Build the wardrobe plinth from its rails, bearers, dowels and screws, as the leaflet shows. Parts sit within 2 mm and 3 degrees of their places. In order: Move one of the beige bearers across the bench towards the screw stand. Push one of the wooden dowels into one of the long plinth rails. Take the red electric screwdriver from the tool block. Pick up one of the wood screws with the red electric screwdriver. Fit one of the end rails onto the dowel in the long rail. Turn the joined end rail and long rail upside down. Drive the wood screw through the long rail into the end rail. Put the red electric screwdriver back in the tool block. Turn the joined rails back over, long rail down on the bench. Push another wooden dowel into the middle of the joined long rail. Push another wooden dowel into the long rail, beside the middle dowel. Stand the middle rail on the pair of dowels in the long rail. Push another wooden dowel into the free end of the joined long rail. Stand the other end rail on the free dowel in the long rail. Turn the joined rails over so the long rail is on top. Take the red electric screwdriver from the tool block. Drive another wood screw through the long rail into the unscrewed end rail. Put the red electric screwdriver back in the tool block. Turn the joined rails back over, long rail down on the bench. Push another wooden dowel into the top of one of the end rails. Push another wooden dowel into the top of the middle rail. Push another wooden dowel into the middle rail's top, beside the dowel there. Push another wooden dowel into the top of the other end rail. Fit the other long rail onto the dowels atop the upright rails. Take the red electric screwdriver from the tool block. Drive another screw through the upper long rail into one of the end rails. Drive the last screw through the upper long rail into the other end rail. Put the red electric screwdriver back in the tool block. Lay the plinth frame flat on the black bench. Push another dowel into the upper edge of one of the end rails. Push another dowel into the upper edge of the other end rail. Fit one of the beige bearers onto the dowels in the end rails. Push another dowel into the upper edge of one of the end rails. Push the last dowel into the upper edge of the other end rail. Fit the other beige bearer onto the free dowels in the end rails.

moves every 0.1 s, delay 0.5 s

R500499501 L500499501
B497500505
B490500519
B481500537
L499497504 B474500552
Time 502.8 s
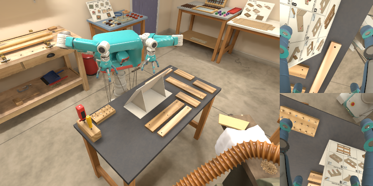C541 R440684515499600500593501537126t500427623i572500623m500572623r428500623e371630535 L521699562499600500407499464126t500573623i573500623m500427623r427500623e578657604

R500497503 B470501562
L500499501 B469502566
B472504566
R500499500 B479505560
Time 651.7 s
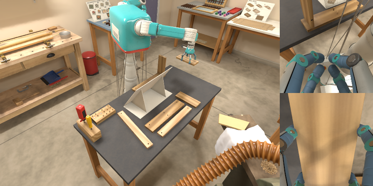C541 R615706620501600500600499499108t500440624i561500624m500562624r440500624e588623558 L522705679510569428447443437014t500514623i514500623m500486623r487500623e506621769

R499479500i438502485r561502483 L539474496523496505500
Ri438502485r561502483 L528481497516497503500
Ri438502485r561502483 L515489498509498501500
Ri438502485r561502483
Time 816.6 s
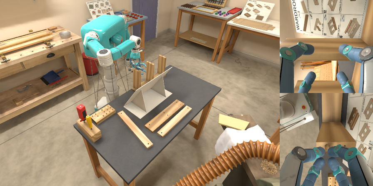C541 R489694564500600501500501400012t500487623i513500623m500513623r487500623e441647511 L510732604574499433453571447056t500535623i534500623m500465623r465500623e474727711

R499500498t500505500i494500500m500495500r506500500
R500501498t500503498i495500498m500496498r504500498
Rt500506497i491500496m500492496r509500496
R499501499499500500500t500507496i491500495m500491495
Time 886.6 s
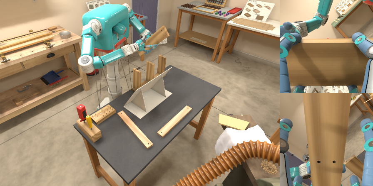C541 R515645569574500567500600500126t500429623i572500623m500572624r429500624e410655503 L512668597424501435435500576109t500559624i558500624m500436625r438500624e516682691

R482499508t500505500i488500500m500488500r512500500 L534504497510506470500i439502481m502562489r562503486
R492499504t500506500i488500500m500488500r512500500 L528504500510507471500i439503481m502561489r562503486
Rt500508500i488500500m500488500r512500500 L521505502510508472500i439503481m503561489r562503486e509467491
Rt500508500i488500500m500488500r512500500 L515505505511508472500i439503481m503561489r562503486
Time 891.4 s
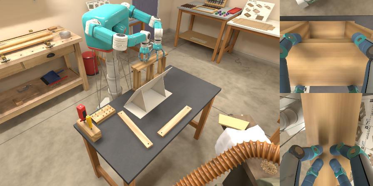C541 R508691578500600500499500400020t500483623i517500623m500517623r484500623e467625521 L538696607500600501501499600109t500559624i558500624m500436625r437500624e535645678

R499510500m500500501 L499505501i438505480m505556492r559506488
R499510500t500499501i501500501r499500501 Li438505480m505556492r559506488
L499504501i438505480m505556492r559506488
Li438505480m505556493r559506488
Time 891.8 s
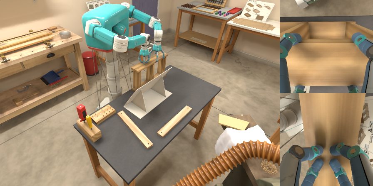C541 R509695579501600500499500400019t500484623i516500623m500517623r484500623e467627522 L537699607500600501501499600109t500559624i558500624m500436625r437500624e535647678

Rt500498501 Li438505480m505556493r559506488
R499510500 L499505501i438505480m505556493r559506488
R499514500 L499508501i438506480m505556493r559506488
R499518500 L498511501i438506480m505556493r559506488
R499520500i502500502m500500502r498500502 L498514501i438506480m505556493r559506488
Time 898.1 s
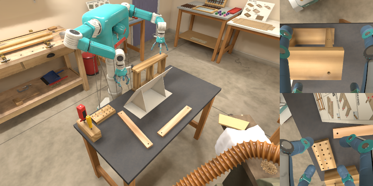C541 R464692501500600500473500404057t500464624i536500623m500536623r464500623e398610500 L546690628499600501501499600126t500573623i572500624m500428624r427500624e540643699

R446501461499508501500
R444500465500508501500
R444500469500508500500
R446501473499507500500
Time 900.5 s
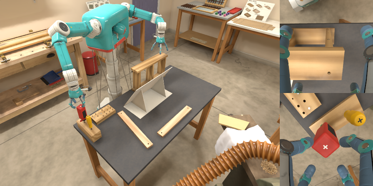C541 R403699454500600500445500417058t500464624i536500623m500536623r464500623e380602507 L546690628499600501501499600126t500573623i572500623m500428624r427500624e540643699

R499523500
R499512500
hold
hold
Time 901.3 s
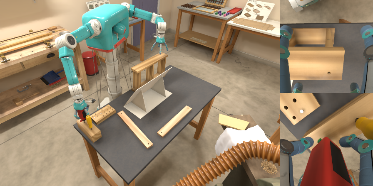C541 R403722454500600500445500416058t500464624i536500623m500536623r464500623e387617501 L546690628499600501501499600126t500573623i572500623m500428624r427500624e540643699

Rt500506500i495500500m500495500r506500500
Rt500506500i495500500m500495500r506500500
Rt500506500i495500500m500495500r506500500
Rt500506500i495500500m500495500r501500500
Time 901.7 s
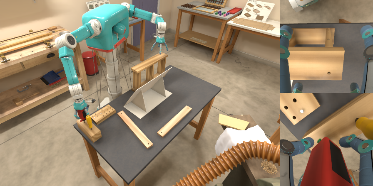C541 R403722454500600500445500416052t500468624i534500623m500534623r467500623e387617501 L546690628499600501501499600126t500573623i572500623m500428624r427500624e540643699

Rt500501499i495500500m500499500
Ri495500500
Ri498500500m500500499
Rt500515494i484500493m500482493r519500492
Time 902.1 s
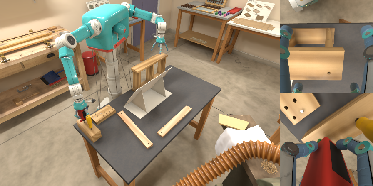C541 R403722454500600500445500416041t500474624i529500623m500529623r472500624e387617501 L546690628499600501501499600126t500573623i572500623m500428624r427500624e540643699

Rt500528486i467500480m500464480r537500479
Rt500536475i456500462m500454463r547500462
hold
Ri457500463r545500463
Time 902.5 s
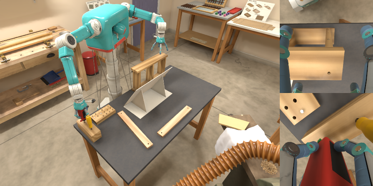C541 R403722454500600500445500416040t500475623i525500624m500528623r471500624e387617501 L546690628499600501501499600126t500573623i572500623m500428624r427500624e540643699

Rm500455464
hold
hold
hold
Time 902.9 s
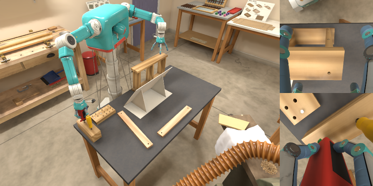C541 R403722454500600500445500416035t500478623i523500622m500526622r474500623e387617501 L546690628499600501501499600126t500573623i572500623m500428624r427500624e540643699

hold
hold
hold
hold
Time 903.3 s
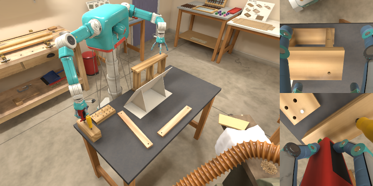C541 R403722454500600500445500416035t500478623i523500622m500526622r474500623e387617501 L546690628499600501501499600126t500573623i572500623m500428624r427500624e540643699

hold
hold
R499488500
R499477500
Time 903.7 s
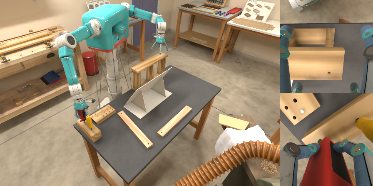C541 R403722454501600500445500416035t500478623i523500622m500526622r474500623e387617501 L546690628499600501501499600126t500573623i572500623m500428624r427500624e540643699

R500469500500500500500
R499466501
R499461501
R502460504
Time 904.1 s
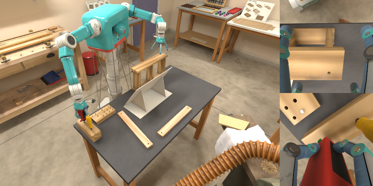C541 R403721454500600500445500416035t500478623i523500622m500526622r474500623e387616502 L546691628499600501501499600126t500573623i572500623m500428624r427500624e540643699

R512473520
R524491537
R526508540
R522519533
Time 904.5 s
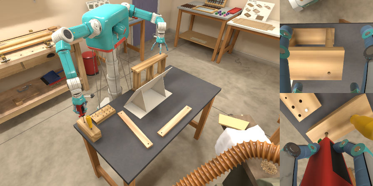C541 R403707454500600500446500416035t500478623i523500622m500526622r474500623e382606505 L546690628499600501501499600126t500573623i572500623m500428624r427500624e540643699

R514523521
R505520509
R500511503
hold
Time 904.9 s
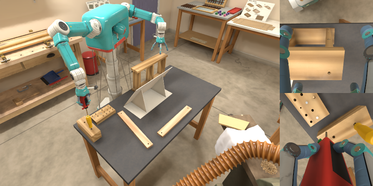C541 R411702466500600499446499416035t500478623i523500622m500526622r474500623e379600508 L546690628499600501501499600126t500573623i572500623m500428624r427500624e540643698

hold
hold
R499498500
hold
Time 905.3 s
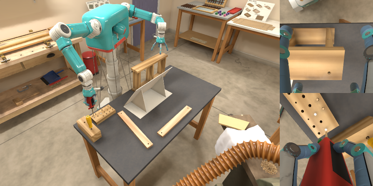C541 R415711472500600500446499416035t500478623i523500622m500526622r474500623e381604506 L546690628499600501501499600126t500573623i572500623m500428624r427500624e540643699

R500503501
R501507501501500500500
R500508500
R500506500
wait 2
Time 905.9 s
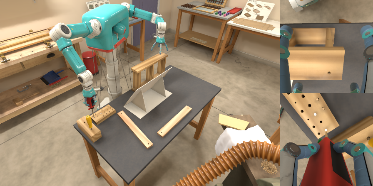C541 R415711472500600500446500416035t500478623i523500622m500526622r474500623e382605506 L546690628499600501501499600126t500573623i572500623m500428624r427500624e540643699

hold
hold
R498496501
R498489501
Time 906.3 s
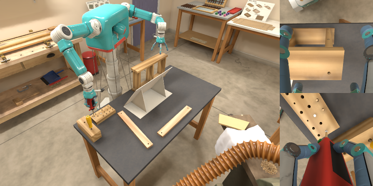C541 R416714472500600500446500416035t500478623i523500622m500526622r474500623e383606505 L546690628499600501501499600126t500573623i572500623m500428624r427500624e540643699

R499479500
R500474501
R500475501
R500480500
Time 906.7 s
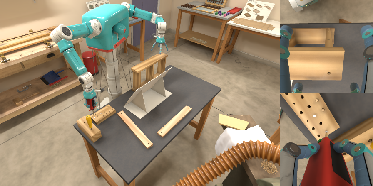C541 R416714472500600500446500416035t500478623i523500622m500526622r474500623e382606505 L546691628499600501501499600126t500573623i572500623m500428624r427500624e540643699

R499488500
R499495501
hold
hold
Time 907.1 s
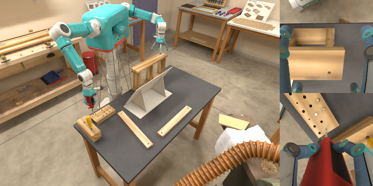C541 R416706472500600500446500416035t500478623i523500622m500526622r474500623e380601508 L546690628499600501501499600126t500573623i572500623m500428624r427500624e540643698

R510493508 L489498505t500496500i496500500m500504500r504500500
R521487518 L478498509t500488500i488500500m500512500r512500500
R533480529500500499500 L469499514t500488500r511500499
R542476535 L464499516t500490500i490500499m500509499r509500499
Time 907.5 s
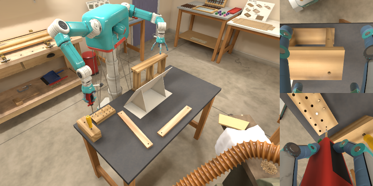C541 R416703472500600500446500416035t500478623i523500622m500526622r474500623e379599509 L546690628499600501501499600126t500573623i572500623m500428624r427500624e540643699

R547474538 L468499513t500494500i490500499m500509499r510500499
R548474540 L476499509t500495500i489500500m500510500r511500500
R549473540501500500500 L487499505t500495500i488500500m500511500r512500500
R549473540 Lt500494500i488500500m500511500r512500500
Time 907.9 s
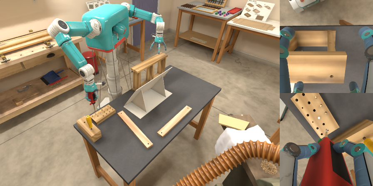C541 R422700477499600500446500416035t500478623i523500622m500526622r474500623e379598509 L540690630499600501501499600115t500564624i564500624m500436624r436500624e540645702

R549473541 L499499501t500493500i488500500m500511500r512500500
R548473541t500534477i457500462e534516486 Lt500492500i489500500m500512500r512500500
R548473540e542514487 Lt500492500i495500500m500505500r505500500
R548473540e550514490 Lt500492500i495500500m500505500r505500500
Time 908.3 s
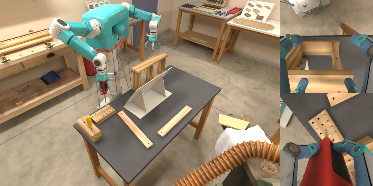C541 R442689493500600500446500416035t500478623i523500622m500526622r474500623e383600507 L528690635500600501501499600094t500555624i552500623m500448623r448500623e540646705

R548474541e554514493 Lt500489500m500504500
R548473541e558511498 Lt500491498i484500496m500516496r516500496
R547473541e561507504 Lt500497500i499500500m500502500r501500500
R547473541e562503510 Lt500499500m500498500
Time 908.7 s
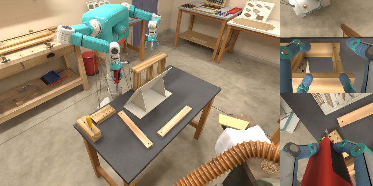C541 R464678510500600500446500416035t500478623i523500622m500526622r474500623e397607501 L527690635499600501501499600072t500547624i538500623m500461624r462500623e540646705

R547473540e561500516
R547473540e560497522
R547473541e558493528
R547473540500500500500e555492533
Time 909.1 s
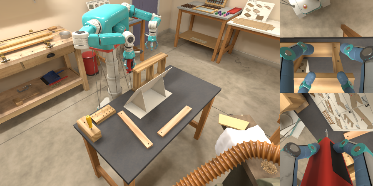C541 R485667527500600500446500416035t500478623i523500622m500526622r474500623e422612499 L527690635499600501501499600051t500535623i529500622m500470622r471500622e540646705

R545474538e549490536
R541476536e541487537
R532481529e531490532
R522485520
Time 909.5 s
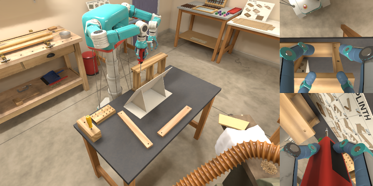C541 R506657544500600500446500416035t500478623i523500622m500526622r474500623e448611508 L527690635499600501501499600056t500535623i534500623m500466623r466500623e540647705

R511491510
R503496503
hold
hold
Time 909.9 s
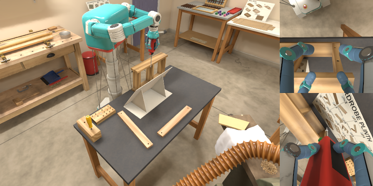C541 R526647560499600500446500416035t500478623i523500622m500526622r474500623e467606524 L528690636499600501501499600056t500535623i534500623m500465623r465500623e540646705

hold
hold
R498497500
hold
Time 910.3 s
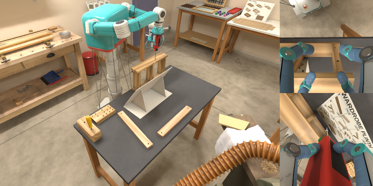C541 R531644563500600500446500416035t500478623i523500622m500526622r474500623e470605527 L527690635499600501501499600056t500535623i534500623m500465623r465500623e539646705

hold
hold
B500500503
B500500513
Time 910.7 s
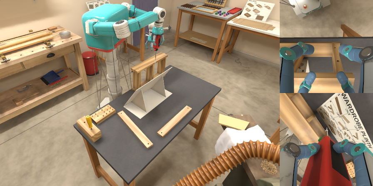C541 R531644563500600500446500416035t500478623i523500622m500526622r474500623e470605527 L528690635499600501501499600056t500535623i534500623m500465623r465500623e539646705

B499500528
R499497502 B499501543
L499498502 B499502553
R500497502 L500499502 B499504562
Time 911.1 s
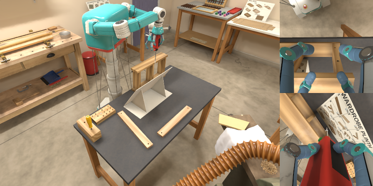C541 R531644563500600500446500416035t500478623i523500622m500526622r474500623e470605527 L528690635499600501501499600056t500535623i534500623m500465623r465500623e539646705

B498506569
B499508572
B499511572
B499514569
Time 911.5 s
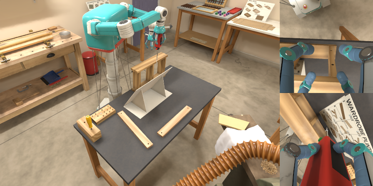C541 R537644572500600500454500411035t500478623i523500622m500526622r474500623e482605531 L527690644499600501492499600056t500535623i534500623m500465623r465500623e531646716

B499516565
B500519556
B501521544
B501523528
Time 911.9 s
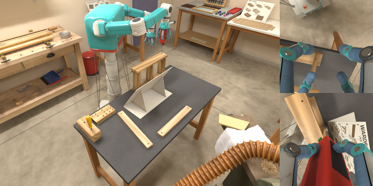C541 R548644594500600500473500404035t500478623i523500622m500526622r474500623e504605543 L524690662499600501472499596056t500535623i534500623m500465623r465500623e513646734

B500525512
hold
R496496498
hold
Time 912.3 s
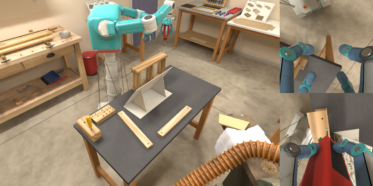C541 R555644613500600500490500401035t500478623i523500622m500526622r474500623e517605553 L519690676499600501456499590056t500535623i534500623m500465623r465500623e498646743

L500499500
hold
hold
hold
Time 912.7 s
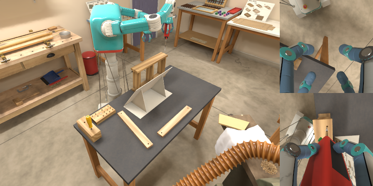C541 R557644619500600500495500400035t500478623i523500622m500526622r474500623e522605557 L518690680499600501451499587056t500535623i534500623m500465623r465500623e493646746

hold
R499498500
hold
R499501501 B500500500
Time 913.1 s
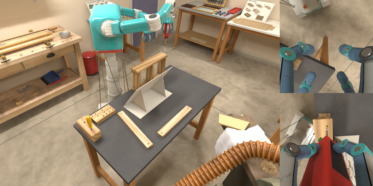C541 R557644619500600500495500400035t500478623i523500622m500526622r474500623e522605557 L518690680499600501451499587056t500535623i534500623m500465623r465500623e493646746

R499508503
R499515505
R499519502
R498515501
